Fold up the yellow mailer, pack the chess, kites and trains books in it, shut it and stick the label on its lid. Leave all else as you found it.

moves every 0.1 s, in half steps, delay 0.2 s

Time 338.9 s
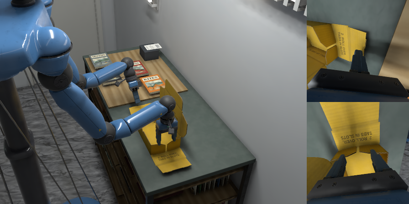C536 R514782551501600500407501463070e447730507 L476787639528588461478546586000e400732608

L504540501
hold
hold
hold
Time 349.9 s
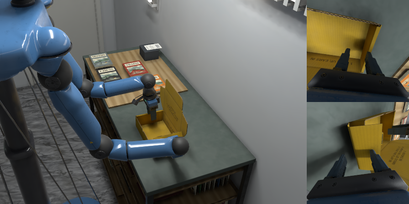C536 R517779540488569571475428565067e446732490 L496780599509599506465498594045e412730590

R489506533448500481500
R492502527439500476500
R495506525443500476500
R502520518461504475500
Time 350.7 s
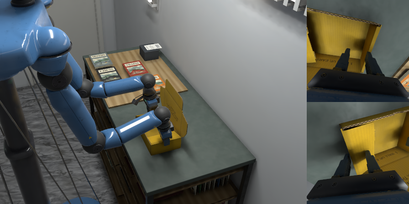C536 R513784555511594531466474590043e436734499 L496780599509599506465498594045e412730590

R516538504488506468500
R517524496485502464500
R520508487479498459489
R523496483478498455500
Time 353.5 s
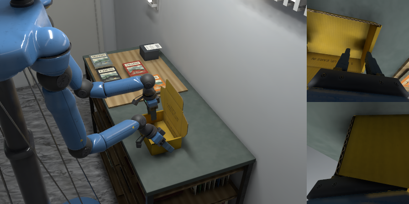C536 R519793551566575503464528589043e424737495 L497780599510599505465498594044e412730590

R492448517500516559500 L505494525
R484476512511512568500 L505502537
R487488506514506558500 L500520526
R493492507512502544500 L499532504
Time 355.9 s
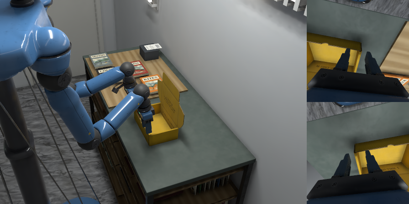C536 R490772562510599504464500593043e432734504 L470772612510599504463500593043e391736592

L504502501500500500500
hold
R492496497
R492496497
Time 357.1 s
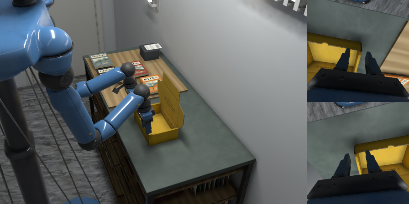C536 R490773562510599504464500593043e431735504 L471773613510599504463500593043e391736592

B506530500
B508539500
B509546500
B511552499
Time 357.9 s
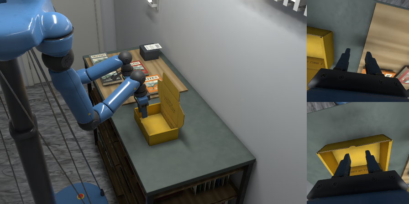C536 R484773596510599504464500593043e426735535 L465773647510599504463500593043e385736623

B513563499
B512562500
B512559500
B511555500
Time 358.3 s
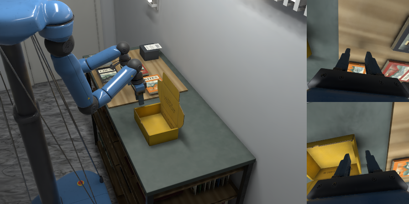C536 R479773625510599503464500593043e421735563 L460773675510599503464500593043e380736651

B510549500
B508542500
B507534500
B506526500
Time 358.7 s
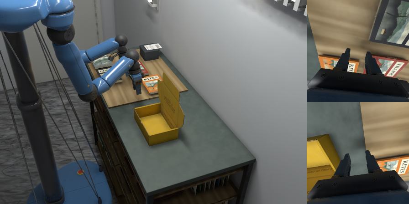C536 R474773649510599503464500593043e416735588 L456773700510599503464501593043e376736676

B504517500
B501508499
hold
hold
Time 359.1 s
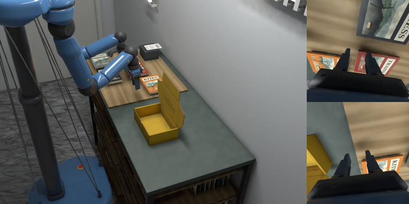C536 R473773660510599503464501593043e414735601 L454773710510599503464501593043e374736689

hold
hold
hold
R489504549504500488460 L487506553503500490486 B500500500
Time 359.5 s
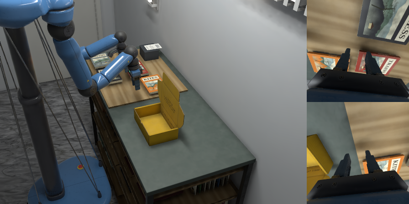C536 R473773658510599504464500593043e414735600 L454773708510599504464500593043e374736688

R480510590509500479460 L472508599507500481500
R480510604509498479460 L468508615509498479500
R486508605509498481500 L472506615509498481500
R498506607506500485470 L484508617506500485500
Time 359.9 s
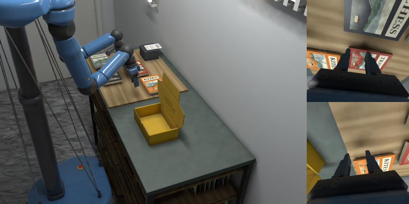C536 R470774671519598507464500593037e413734603 L451774723519598507464501593034e370737688

R512506607505500491500 L500508617506500489500
R522506606 L514508619
R526508604 L522506618
R527508599500498500500 L525508614
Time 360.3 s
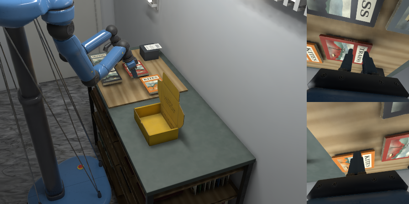C536 R471776694529595511464500593000e416730616 L449776748529595511463501593029e369737692

R522514588 L522514606
R513528556 L513528570
R505538523 L506538531
R500526502 L501526506
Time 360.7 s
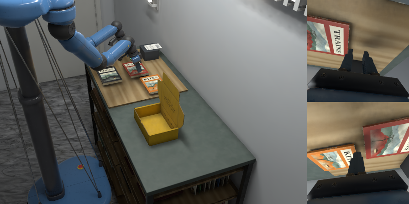C536 R477779715529595511463501593000e424718635 L454779772529595511463501593029e381732707

R501506496 L500506498
hold
hold
hold
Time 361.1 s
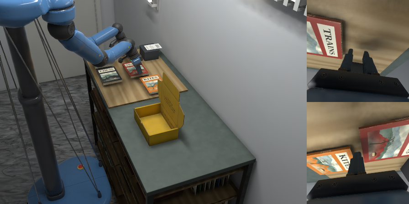C536 R477783716529595511463500593000e425714639 L454784774529595511463500593029e383731710

hold
R502500502 L498500500
R504502503
L498498500
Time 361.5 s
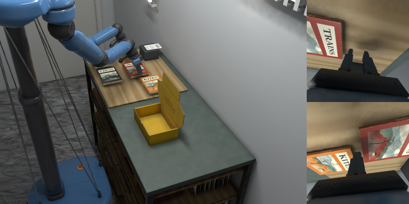C536 R477784716529595511463500593000e425714639 L454784774529595511463500593029e383731709

hold
R500498500
hold
R498506500500500502500 L500508500500500502500
R498532498497500510500 L498532498497500508500
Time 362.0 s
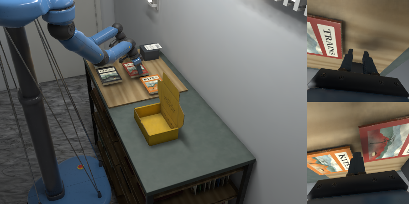C536 R477784716529595511463500593000e426713639 L454784774529595511463500593029e383731709

R498546500494500513524 L498546498494500511500
R495530509 L500530500497500508500
R494508517500500502529
hold
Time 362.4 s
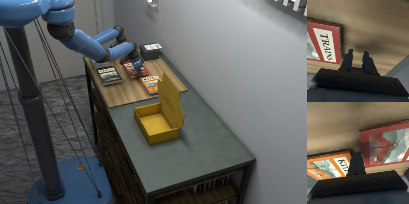C536 R477791717522597509463500593000e429706645 L454791774523597509463500593029e385729711

hold
hold
hold
L500500500
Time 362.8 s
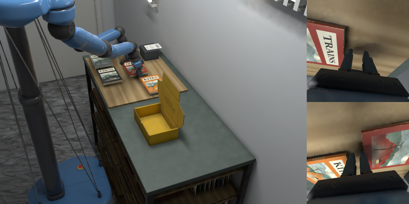C536 R476791718522597509463500593023e430705647 L454791774523597509463500593029e385730711

R500500502 L500500498
L503500494
R497500504 L503500490
R497500504 L504498488
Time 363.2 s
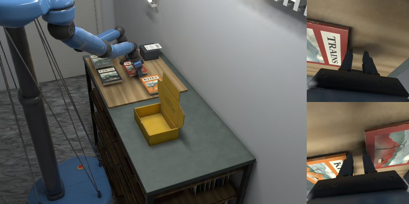C536 R476791718522597509463500593029e430704647 L454791774523597509463500593029e385730711

R497490504 L504490488
R496466501 L504468486
R495448495 L501450480498500500500
R488452470 L496454455
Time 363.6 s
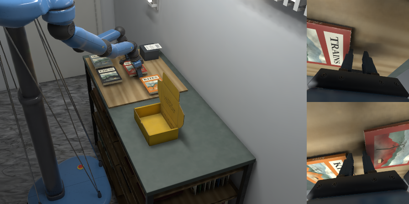C536 R476791719522597508463501593027e430704647 L454790772523597510463499593028e385730710

R483464447 L489466434
R477470428 L485474415
R475474414 L483476401498502500500
R474478406502502500500 L480480392
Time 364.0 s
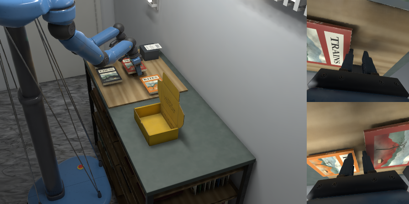C536 R474782712522597508463501593027e425716636 L453781765522597510462499593027e381732705

R475478402 L483482389
R483480401 L491484388
R497486401 L503486387
R511490401 L517492387
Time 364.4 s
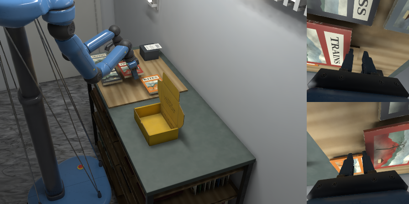C536 R470777690523597507464501593027e417729617 L448777744522597511463498593027e371736693

R521492402 L527494389496502499500
R527494403 L533496389
R529496403 L535496390
R529496403 L535496392
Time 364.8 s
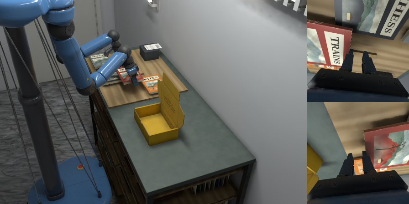C536 R471775667523597508464501593027e411735601 L451775721522597510463498593027e365737687

R529494403 L535494392
R529494403 L535494390
R527494403 L537494390
R527496403 L535496390
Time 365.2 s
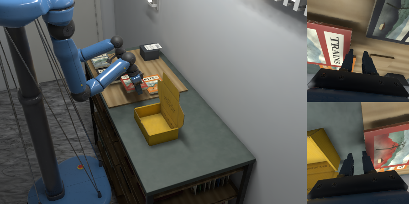C536 R478774645523597508464501593027e406737590 L457774699522597510463498593027e367737685

R529496403 L535494390
R529496403 L537494390
R529496403 L537494392
R531496403 L539492392
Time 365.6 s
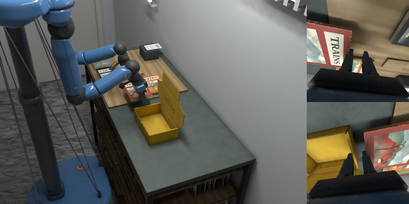C536 R485774622523597508464501593027e402737586 L464774676522597510463498593027e375736682

R535496404 L545492393496502497500
R541498407 L549494394
R547498409 L554496396
R549500410 L556496399
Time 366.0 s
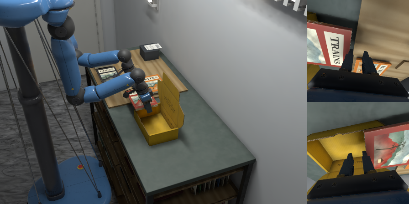C536 R494773598523597508464501593027e405737585 L473774652522597510464498593027e389732672

R551500410 L556494399
R537498432 L543492419
R514498470 L522492457
hold
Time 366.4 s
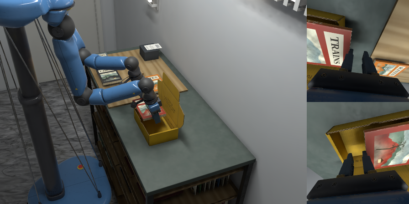C536 R504773579523597508464501593027e413736583 L483774633522597510464498593028e400725664

hold
R493496509
hold
hold
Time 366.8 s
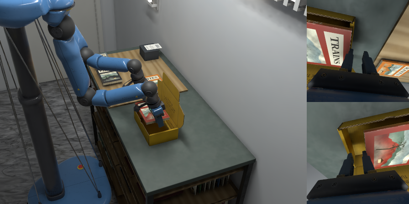C536 R506773575523597507464501593027e416736582 L485773629522597510464499593028e403723661

hold
hold
hold
hold
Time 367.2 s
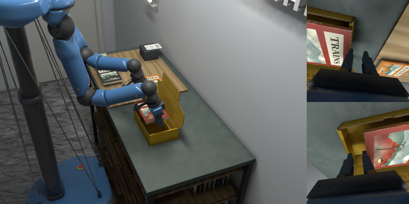C536 R506773575523597507464501593027e416736582 L486773629522597510464499593028e402723661

R512508485 L520504472
R529522468 L534516454
R526546473 L530538460
R509570491 L515560478
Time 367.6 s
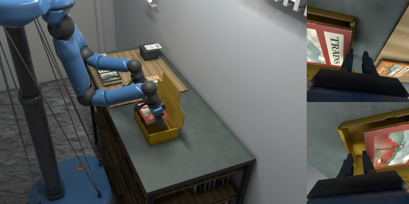C536 R507774573523597507464502593027e417735581 L487774627522597510464499593027e404722660

R498576502 L505570491
R493572507 L501568494
R493558509 L501554496
R493542507 L503536494
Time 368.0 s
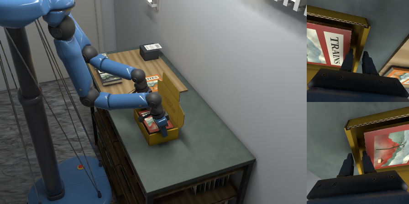C536 R511789569523597508464501593027e419735580 L491789623521597510464499593028e410717656

R495522505 L503518492
R497508504
hold
hold
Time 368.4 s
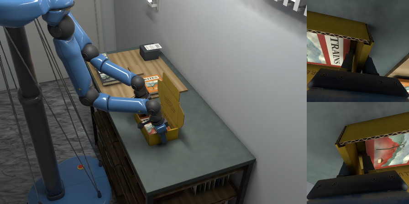C536 R511796569523597507464501593027e419735580 L490797623522597510464499593027e411715655

R498500498 L502498502
R501494492 L499490508
R501456492 L499454508
R502416498 L497418504
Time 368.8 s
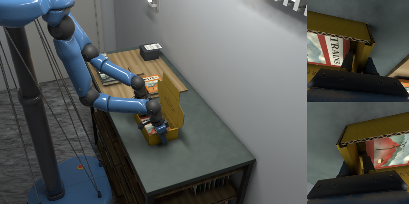C536 R511797569523597508464501593029e419735580 L490797623522597509464500593029e410716656

R500400500 L498400500
R495404507 L495404507
R472440545 L472440545
R448480586 L448480586
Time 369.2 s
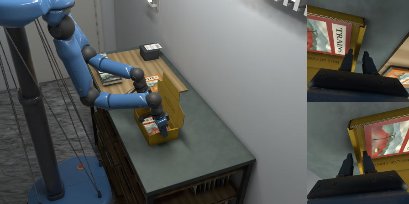C536 R512782568523597508464501593029e420735579 L490781624523597508464501593029e407720658

R435496606 L435496604
R433496608 L433496610
R437498608 L437498610
R445502608 L443500609
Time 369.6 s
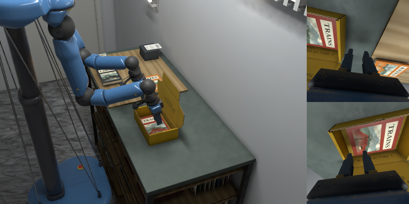C536 R503774583523597508464501593029e412737583 L481773639523597508464501593029e395728668

R455504609 L453502611
R462506614 L460506616
R468506619 L466506618
R469506621 L468506619
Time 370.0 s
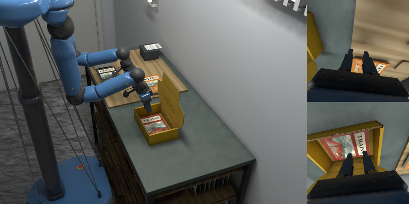C536 R490773608523597508464501593029e402737585 L468773664523597508464501593029e380735679

R470504619 L468504619
R472504619 L472504619
R492506616 L490506616502498500500
R521508612 L517506611
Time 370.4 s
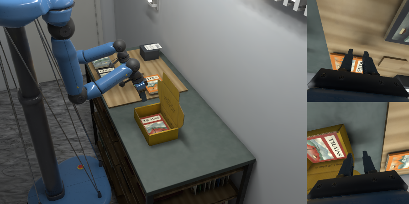C536 R483775637523597508464501593029e406737590 L460774693523597508464501593029e369737685

R562508591 L560506593
R596508569 L596508569
R612510554 L612510556
R609514543502498500500 L605514547
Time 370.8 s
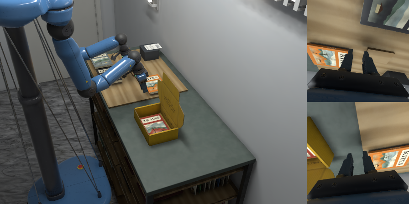C536 R487776657523597508464501593029e416734600 L465776713523597508463501593029e377736689

R573528526 L571528530
R533540511 L533538513
R510528501 L508526501
hold
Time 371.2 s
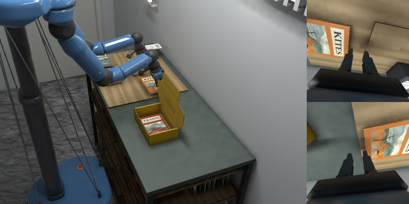C536 R509780667522597508463500593029e433726612 L486780724522597509463500593029e396729696

hold
hold
hold
hold
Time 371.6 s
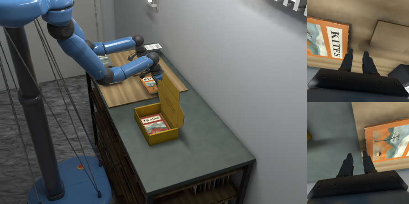C536 R510784667522597509463500593029e434725612 L487783724523597509463500593029e397728696

R500500498
R500500498 L500500498
hold
hold
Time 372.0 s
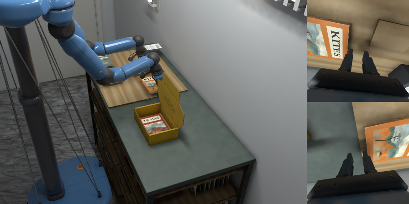C536 R510784667522597509463500593029e434725612 L487784724523597509463500593029e397728696

hold
hold
R500526498 L500526500
R500548500 L500548498
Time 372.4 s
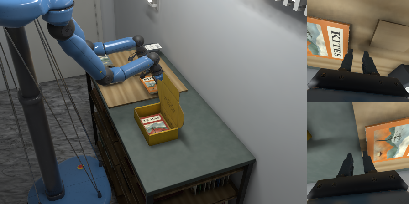C536 R510784667522597509463500593029e434725612 L487784724523597509463500593029e398728696

R497536504 L503536494
R497510510 L505510491
R494500511 L506498489
R495494509 L504494488
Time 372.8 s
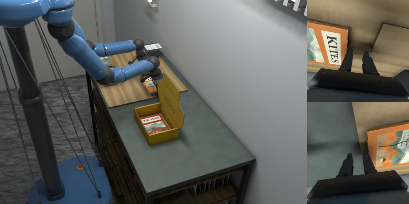C536 R510791667522597509463500593029e435725613 L488791723522597509463500593029e398728696

R493472507 L499472492
R485448504 L493448491
R457446490502500500500 L463446479
R425456476 L430458462
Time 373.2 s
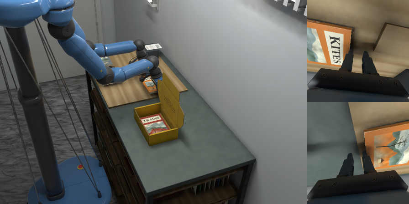C536 R510789668523597508464501593027e434725613 L488789722522597510463499593027e398728695

R404466467 L409468453
R398472462 L404472451
R405476453 L411476442
R421480443 L427480430
